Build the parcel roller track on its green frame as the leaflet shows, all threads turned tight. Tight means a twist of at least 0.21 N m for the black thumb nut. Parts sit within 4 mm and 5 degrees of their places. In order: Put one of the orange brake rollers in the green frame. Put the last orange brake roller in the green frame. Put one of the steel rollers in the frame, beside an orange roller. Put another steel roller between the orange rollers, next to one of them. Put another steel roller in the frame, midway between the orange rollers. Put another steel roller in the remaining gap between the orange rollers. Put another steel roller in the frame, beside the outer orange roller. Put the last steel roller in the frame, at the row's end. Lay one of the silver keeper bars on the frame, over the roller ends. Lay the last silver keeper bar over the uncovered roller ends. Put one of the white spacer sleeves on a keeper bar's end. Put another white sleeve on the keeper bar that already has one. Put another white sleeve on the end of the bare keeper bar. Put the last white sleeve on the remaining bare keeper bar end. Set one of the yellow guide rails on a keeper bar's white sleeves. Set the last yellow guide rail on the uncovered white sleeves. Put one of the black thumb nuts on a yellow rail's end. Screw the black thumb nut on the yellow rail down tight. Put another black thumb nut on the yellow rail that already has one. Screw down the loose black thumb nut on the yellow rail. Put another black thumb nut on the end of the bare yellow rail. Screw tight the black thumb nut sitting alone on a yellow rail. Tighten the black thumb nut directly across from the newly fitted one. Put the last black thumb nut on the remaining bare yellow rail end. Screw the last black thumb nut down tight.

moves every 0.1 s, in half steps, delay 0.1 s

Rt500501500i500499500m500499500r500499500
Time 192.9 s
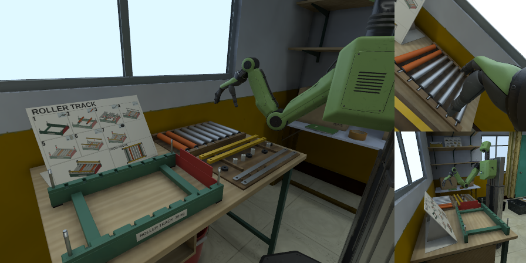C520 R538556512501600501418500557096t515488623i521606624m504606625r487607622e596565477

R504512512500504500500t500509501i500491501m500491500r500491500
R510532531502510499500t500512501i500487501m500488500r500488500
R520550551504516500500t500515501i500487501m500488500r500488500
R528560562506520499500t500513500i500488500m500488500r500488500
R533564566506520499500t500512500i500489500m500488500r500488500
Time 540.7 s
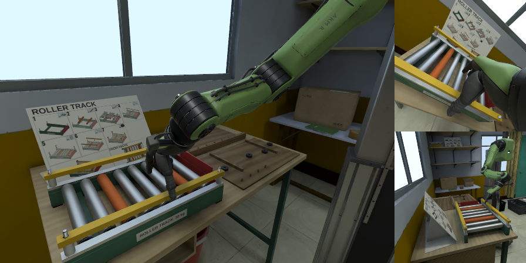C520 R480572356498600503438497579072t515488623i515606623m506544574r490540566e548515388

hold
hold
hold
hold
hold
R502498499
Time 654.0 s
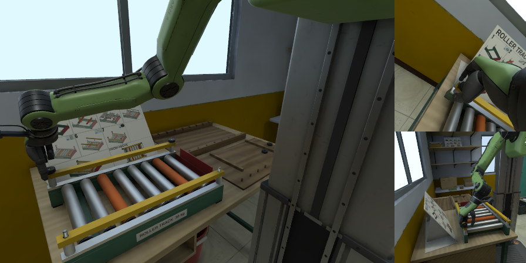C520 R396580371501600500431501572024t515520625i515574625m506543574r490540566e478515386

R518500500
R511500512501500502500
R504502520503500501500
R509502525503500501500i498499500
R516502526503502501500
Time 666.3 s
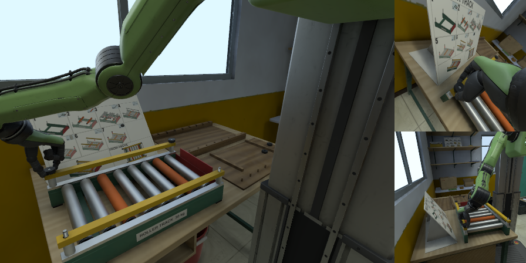C520 R396581378499600501537500593016t509523624i517563625m507545563r490543556e458511365

R497500499t502497499i499505500m500499502r500499502
Rt505499500i499504500m500499506r500499505
Rt504501500i498503500m500498507r500499505
Ri499502500m499500506r500499506
Rt501502500m499500505r500499505
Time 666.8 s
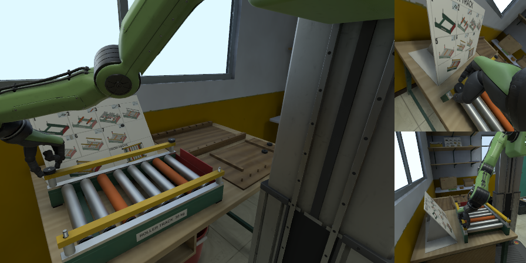C520 R396581378499600501538500592021t513521624i516569625m507543568r490542560e457510364

Rm500500502r500499504
Rt501501500m500500502r500499502
Rm500501502
hold
hold
R504500498499498498500
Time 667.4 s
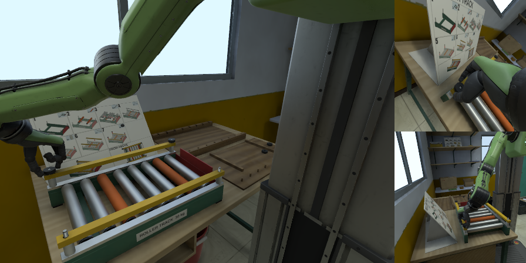C520 R396581377499600501538500593020t514522624i515571625m506544574r490540566e457510364

R506502494498490496500
R507500496497478499500
R504500498498470501500
R502500499498466501500i499499500
R500500500497464499500
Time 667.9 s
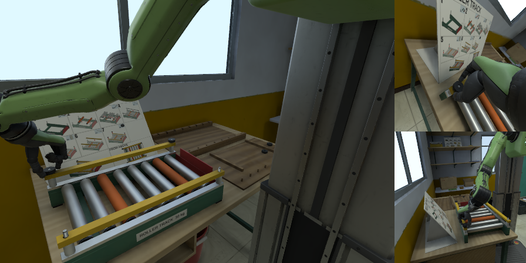C520 R397581377500600499521501598020t515522624i516571625m506544574r490540566e461513368

R500500500497464499500
R497500499498466501500
R497500499498466501500
R500500500500464500500
R500500500500464500500
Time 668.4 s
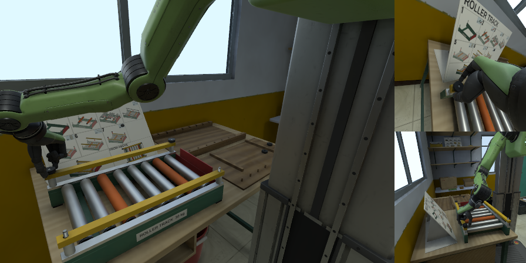C520 R397581377500600497488503599020t515522624i515571625m506544574r490540566e468515375

R499500498500466500500
R499500498501470502500
R500500500501474502500
R500500500500484500500
hold
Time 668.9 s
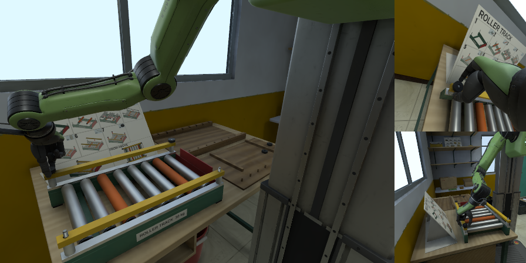C520 R397581377501600499460502592020t515522624i515571625m506544574r490540566e474515382

R501502497500500500500
Rt500502501i500497500
Rt500510501i500495500
Ri500495500
Rt500503500i500495500
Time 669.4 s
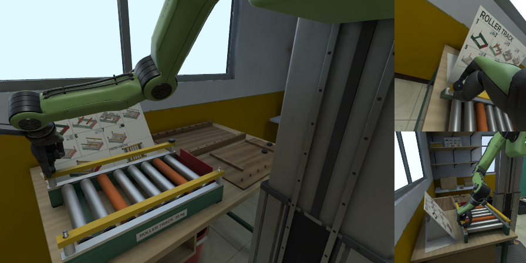C520 R397581377501600498460502591015t515526625i515568626m506544574r490540566e474515382

Rt501507498i501493499
Rt502521493i503480493m500500497r500500498
Rt503533487i505469487r500500497
Rt505536485i506467485m500500497r500500497
R497498499500502500500t505537484i505466484m500500497r500500497
R498498501500510500500t505534485i504468485m500500497r500500497
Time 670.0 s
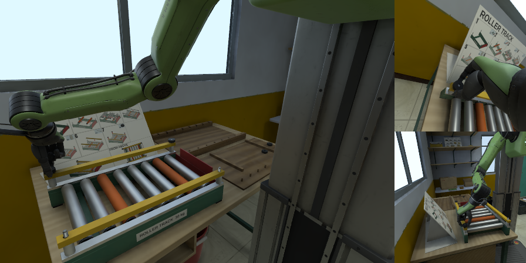C520 R397581377501600498460502591011t514528625i517566625m506544571r490540563e475515382

R497498499498520501500t504529489i504474490m500500497r500500497
R496498500498528501500t504531488i504472489m500500497r500501497
R496498500500532500500t505533486i504470487m500500497r500501497
R495498498500534500500t507535485i502468485m500500497
R496500500500534500500t509536484i499467484m500500497r500501498
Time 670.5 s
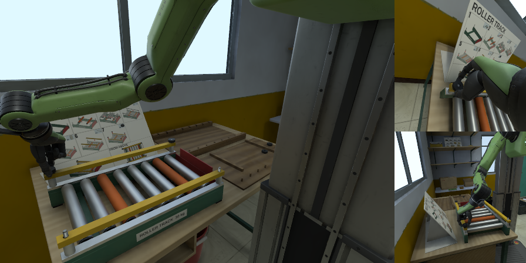C520 R397581377500600497478503598011t512529624i522565626m506544566r490541558e471515378

R496498500500534500500t511536484
R496498500500534500500t513534485i504470486m500501498r500501499
R496498500501534502500t515533486i503471487r500501499
R496498500503536501500t516532487i502473488
R496498500502536499500t518531488
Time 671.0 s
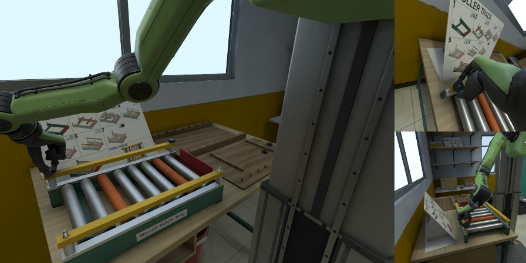C520 R397581377500600498509502600010t506530623i518564625m506545563r490543556e465514371

R496498500502536499500t521531488i502474489
R496498500503534501500
R498498501504534498500t523531488
R503498501503532496500t519530488i502475490
R507498501503528496500t519526491i501479492
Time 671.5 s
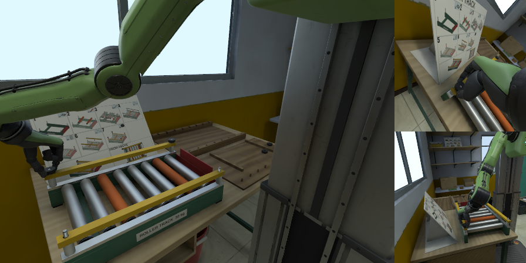C520 R396581377499600500538500592011t508529624i518564625m506545562r490543555e456510364

R507498501502518499500
hold
R509498500501506497500t519527490i500478491
hold
Rt520529489i501477491
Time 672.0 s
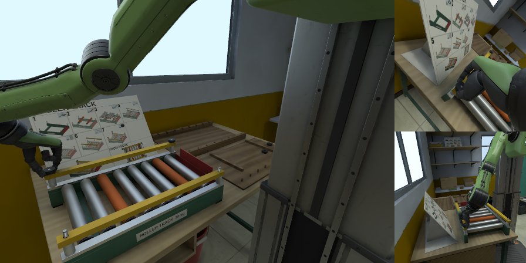C520 R395581377499600501549499587011t508528624i518564625m506545562r490543555e453508361

Rt520530488
R505496497500500500500t521531488
hold
R504496500
hold
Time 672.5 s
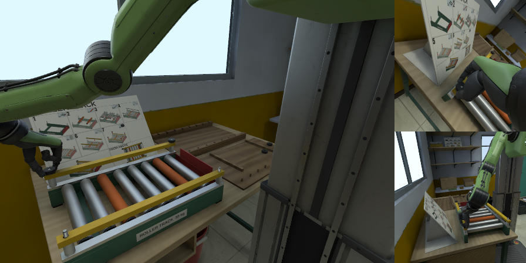C520 R395581377499600501547500588012t509528624i517564625m506545562r490543555e454508361

R502498499500500500500
hold
hold
hold
hold
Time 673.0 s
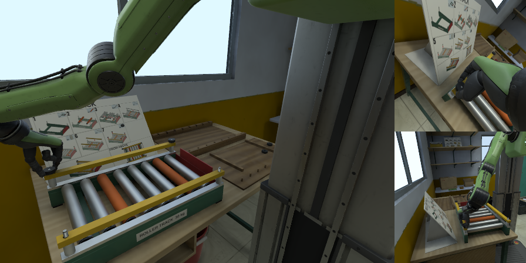C520 R395581377498600501545500589012t509528624i517564625m506545562r490543555e455509362

Rt511516496i501488496
Rt500499500i500499500
Rt500498500i500502500
Rt501498500i500503500
Rt501497500i499504500
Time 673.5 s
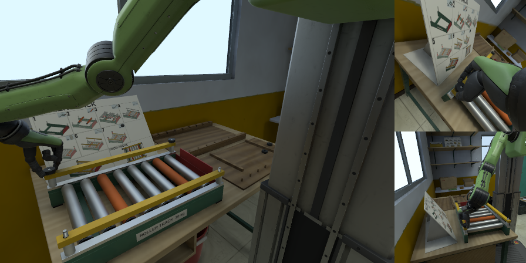C520 R396581377498600501546500589015t508525624i517565625m506545562r490543555e454509362

Rt503495500i500506500m500499503r500499503
Rt504497500i499503500m500499507r500498506
Rt505499500m500498507r500497506
Rt504501500i499500500m500500506r500499506
Ri499500500m500500505r500500504
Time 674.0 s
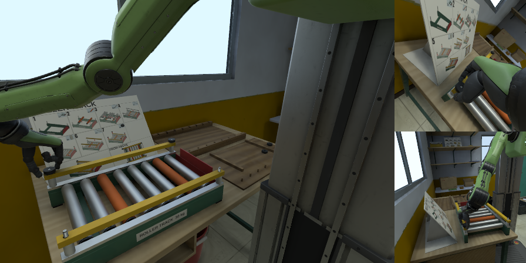C520 R395581377499600501547500588021t513521624i516570625m506543570r490540562e454508361

Rt501501500r500500503
Rr500500502
Rm500500501
R504498500501500497500
R510498497500496496500
R510500497499484498500
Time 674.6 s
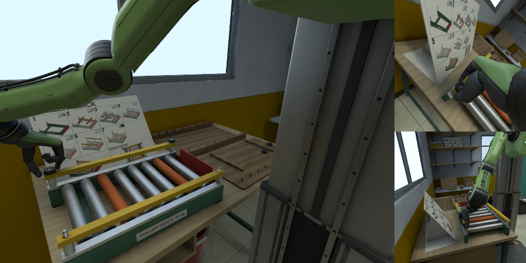C520 R396581377499600501547499588020t515522624i515571625m506543574r490540566e454508361

R506500499497470499500
R503500501496464500500
R500500500496464502500
R500500500496464502500
R499500498498464501500
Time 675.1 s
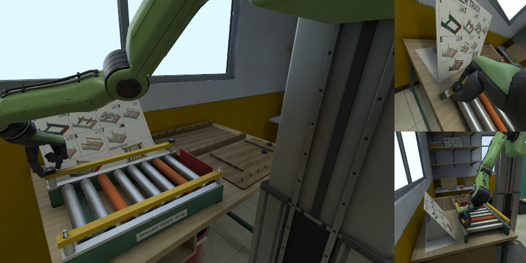C520 R397581377500600499522501597020t515522624i515571625m506543574r490540566e462513368

R499500498498464501500
R499500498498464501500
R498500501500462500500
R498500501500462500500
R499500498500464500500
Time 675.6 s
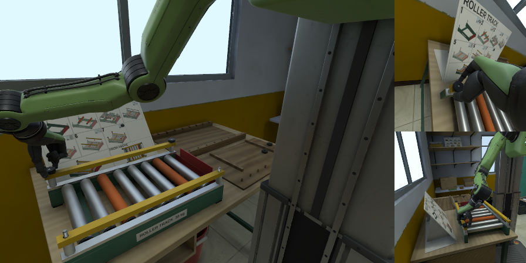C520 R397581377500600497488503599020t515522624i515571625m506543574r490540566e469515376

R499500498500464500500
R499500498503464501500
R502500499503464501500
R501502497503464501500
R499502498502464504500
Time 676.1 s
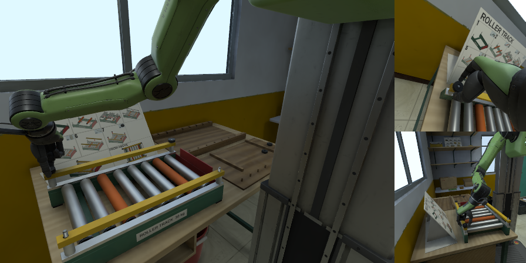C520 R397581377501600499455501589020t515522624i515571625m506543574r490540566e475515383

R499500498502464504500
R502500499504464503500
R501500497504466503500
R501500497502470504500
R500500500502480504500
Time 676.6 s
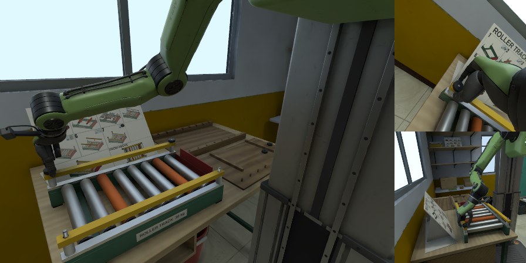C520 R397581377498600502428497569020t515522624i515571625m506543574r490540566e481513390

hold
R501500497500498500500
R501500497
Rt501508500i500495500
Rt501510500
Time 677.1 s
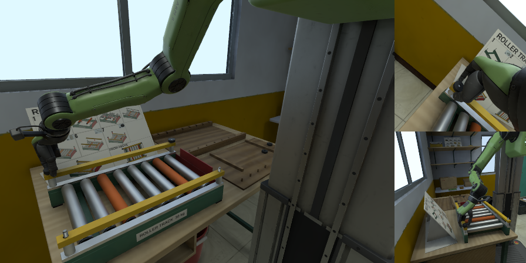C520 R397581377497600503421496562020t515522624i515571625m506543574r490540566e482512393

Rt500504500i500495500
Rt500505499i500494499
Rt502519494i503480494m500500498r500500498
Rt503531488i505469487m500500497r500500497
R500500500500506500500t503535485i506466484m500500497r500500497
R497500499497516499500t502536485i505465484m500500497r500500497
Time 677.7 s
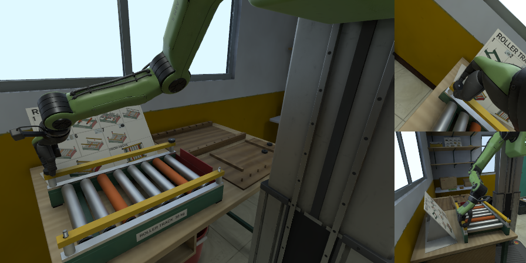C520 R397581377497600503422496562012t516528624i516566625m506543572r490540564e482512393

R496500497496526497500t502535485m500500497r500500497
R497500499498530496500m500500497r500500497
R497500499498532496500i505466484m500500497r500500497
R498500501496532497500t507535485i505468485m500500497r500501497
R498500501496534497500t508534486i504469486m500500497
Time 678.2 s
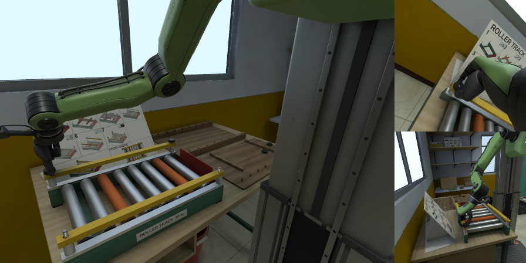C520 R397581376500600500438499579011t512528624i517564625m507543567r490541559e478514387

R498500501496534497500t510532487i504470487m500500497r500501498
R500498500499534498500i504472488m500501498r500501498
R500498500499532498500t513531488i503473488r500501499
R500500500499534498500t515530488i503474489m500501499r500501499
R502498499499534498500t516530489i504476490
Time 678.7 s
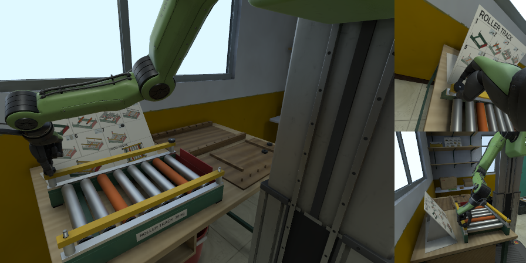C520 R396581377501600498465502594010t507528624i516563625m507544563r490542556e473515380

R502498499500534500500t517529489i504477491
R502498499500534500500i504478491
R500498500500532500500t518529489i503477491
R499498498500528500500
R499498498500520500500t519531488
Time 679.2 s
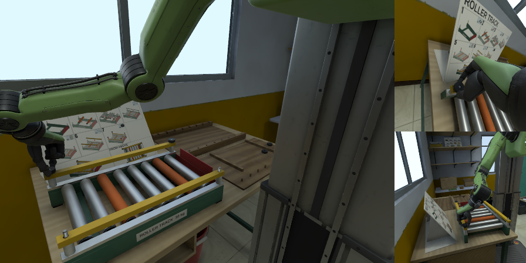C520 R396581377500600497495503600011t507528624i517563625m507545563r490543555e467514374

R499500498500510500500i502476490
Rt520531487
hold
Rt521531487i504477491
hold
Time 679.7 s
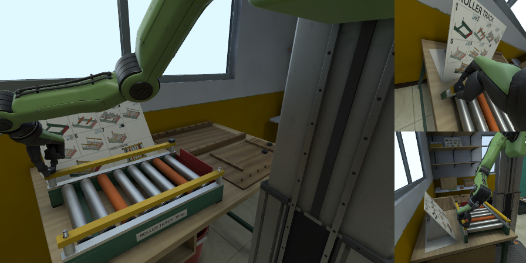C520 R396581377500600497503503600011t508528624i516563625m507545563r490543555e466514372

R499498498t514524492i501483494
Rt504508499i498493498
R496500500t498499500i499500500
Rt500498500i499502500
Rt501497500i499503500
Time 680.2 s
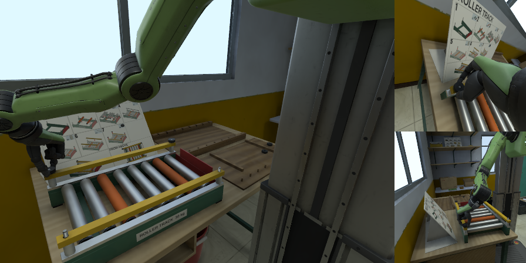C520 R396581377500600497503503600013t507526624i517564625m507545563r490543555e466514372

R501500497500502500500t501496500i499504500
Rt504496500i499506500m500499505r500498505
Rt505498500m500498507r500499505
Rt505500500i499501500m500499508r500499505
Rt503501500i499500500m500500506r500499506
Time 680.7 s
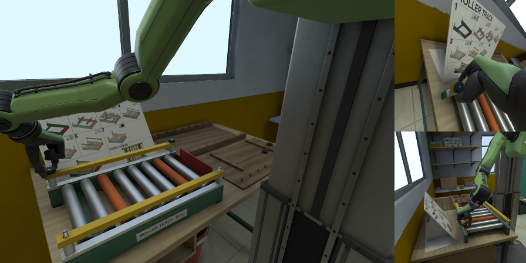C520 R396581377500600497504503600021t511521624i516571625m507543567r490541559e465514372

Rt502501500m500501504
hold
Rr500500501
R501500502500498500500m500500501r500500501
R504500503500490500500
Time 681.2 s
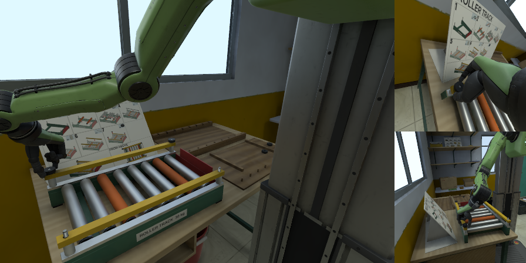C520 R396581377500600497504503600020t514523624i515571625m507544573r490540565e465514372

R505498502500480500500
R504498500500472500500
R502500499500466500500
R500502500500462500500
R499500498500462500500
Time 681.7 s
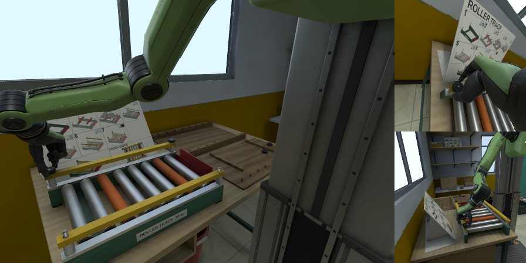C520 R397581377501600498480502598020t514523624i515571625m507543574r490540566e470515377

R499500498501462502500
R499500498503462501500
R502500499503462501500
R501500497504462503500
R499500498504462503500
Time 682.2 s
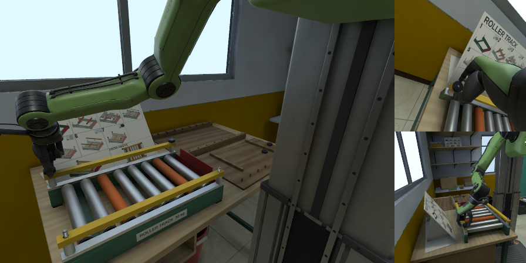C520 R397581377500600500446500584020t514523624i515571625m507543574r490540566e476514384

R499500498504464503500
R501502497503464505500
R502502499503464505500
R502500499503468505500
R501500497502474504500
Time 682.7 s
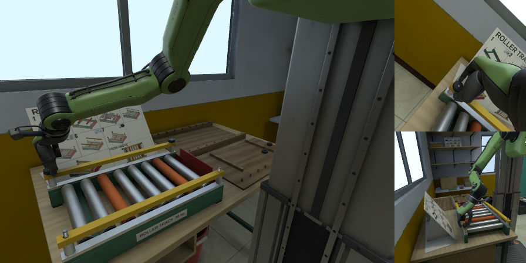C520 R397581377496600503421495561020t514523624i515571625m507543574r490540566e482512392

R501500497501484502500
hold
hold
Rt501503500i500497500
Rt500510500i500490500
R500500500500500500500t501508499i501492499m500500499r500500499
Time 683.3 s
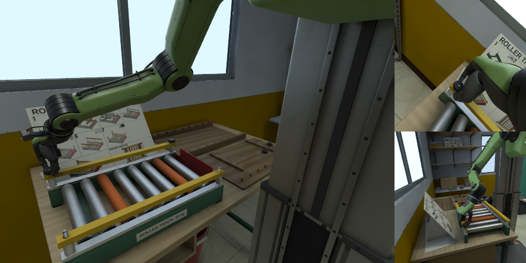C520 R397581377495600503416494553019t515523624i515570625m507543574r490540566e484511395

Rt500498500i500499500m499500500r500500501
Rt502512497i502487496m500500499r500500499
Rt503526491i504474490m500500497r500500497
R500498500500502500500t504535486i506466485
R500498500499512498500m500500497r500500497
R500498500498524496500i506467485m500500497r500500497
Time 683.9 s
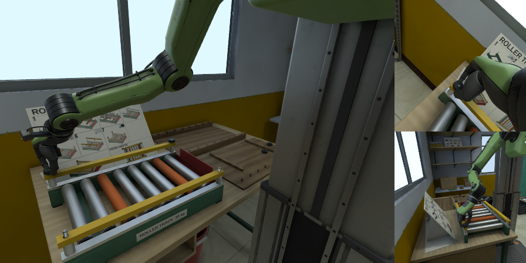C520 R397581377495600503416494554011t515528624i516565625m506544571r490540563e484511395

R500498500497530495500t505535485m500500497
R500498500497532495500t507535485m500500497r500500497
R500498500496534497500
R501498502496536497500t511534485i506469485m500500497r500501497
R501498502496536497500t512533486i505470486m500500497
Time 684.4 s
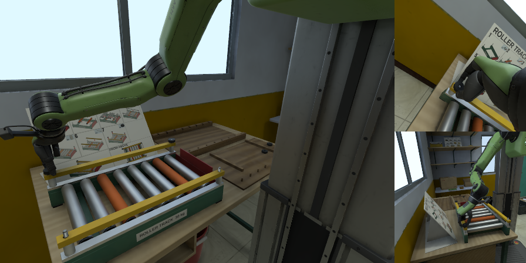C520 R396581377499600501433498574011t509528624i516564625m507544567r490540559e479513389

R503498501496536497500t514533487i505471487r500501498
R503498501498536496500t516532487i504473488m500501498r500501499
R503498501498536496500
R498496496497536499500t517532487i504475489m500501499r500501499
R494498497498536501500
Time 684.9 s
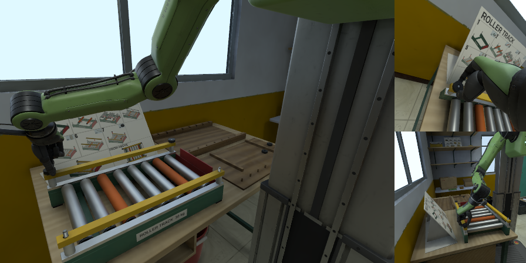C520 R397581377501600499460502592010t508529623i516562624m507545563r490542556e474515382

R494496497498536501500t516530488
R494496497498534501500t518530488i504476490
R494496497498530501500
R493496495498526501500
R490496494499516503500t521529488i504478491
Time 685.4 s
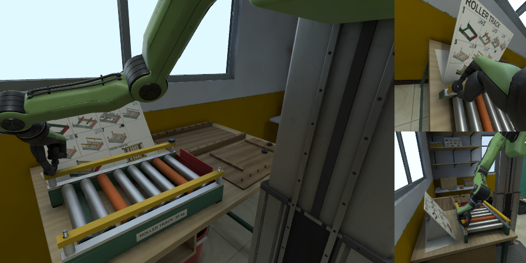C520 R398581378501600498490502599008t506530623i516561624m507545563r490543556e469515375

Rt519527489i504480492
Rt509527490i505476490
Rt508526491
R497502499500500500500i504477490
Ri504477490
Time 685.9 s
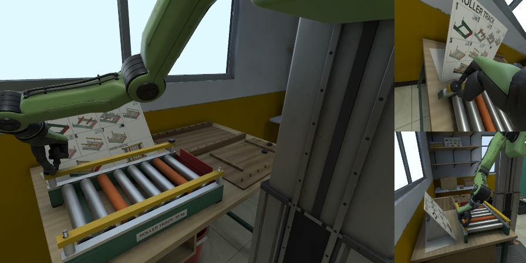C520 R399581378501600498497502600004t507533622i516559624m507545563r490543556e468515374

hold
hold
hold
hold
R488502495
